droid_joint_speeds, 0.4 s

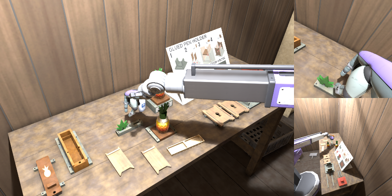R joints -56 82 229 -18 -45 54, 529 681 105, -8 26 -96, 96 28 0, 6, tips 15 30 122, 15 66 123, 6 37 86, -8 31 78, -18 33 70. Torso joints 697. Base. Camera -199 818 756, 75 -23 -62, -29 -96 -1

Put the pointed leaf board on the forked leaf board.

[-0.02, -0.05, 0.015, -0.04, 0.04, 0.05, 0.93, 0.000, 0.000, 0.000, 0.000, 0.000, 0.000, 0.000, 0.000, 0.000, 0.000, 0.000, 0.000, 0.000, 0.000, 0.000, 0.000, 0.000, 0.000, 0.000]
